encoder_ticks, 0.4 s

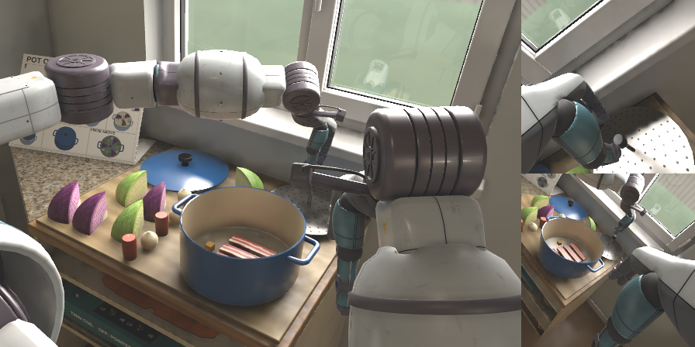R joints 34 66 44 131 -86 104 -170, 450 -453 295, 1 0 -100, 92 39 1, 119, tips 21 -14 152, 30 130 154, 6 130 154. L joints 125 -4 -91 53 62 -72 61, 939 -230 170, 0 0 -100, -100 1 0, 25, tips 21 -27 153, 22 -90 155, 9 -55 93. Torso joints 396. Base. Camera -23 -551 672, 79 39 -48, 48 -87 9
2431,2801,2551,3542,1065,3236,115,119,21,-14,152,30,130,154,6,130,154,3467,2004,1018,2652,2756,1226,2746,25,21,-27,153,22,-90,155,9,-55,93,396,0,0,2048

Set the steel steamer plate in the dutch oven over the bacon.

2431,2801,2551,3542,1065,3237,115,119,21,-14,152,30,130,154,6,130,155,3437,2003,1007,2656,2727,1238,2766,25,21,-26,153,22,-90,154,9,-55,92,396,0,0,2048
